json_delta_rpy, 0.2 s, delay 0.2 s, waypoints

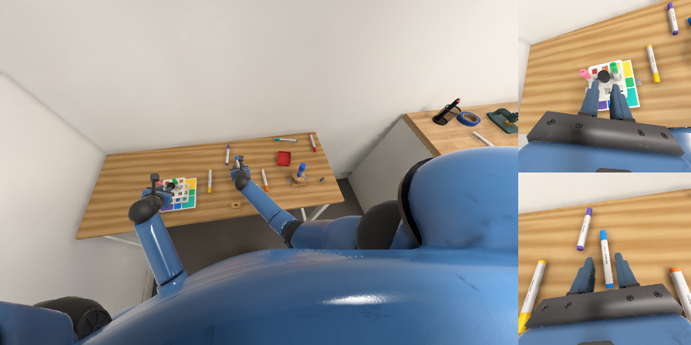R 630 -49 59, 79 -2 -62, -2 -100 0, 38. L 514 288 192, 70 3 -71, -34 -87 -37, 23. Base. Camera 95 -18 872, 50 -14 -86, -27 -96 0

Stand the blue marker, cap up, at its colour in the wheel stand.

{"right": {"position": {"x": 0.2, "y": 0.0, "z": 0.0}}, "left": {"position": {"x": -23.6, "y": -5.1, "z": -3.4}, "rotation": {"roll": -21.0, "pitch": 2.6, "yaw": 4.1}}}
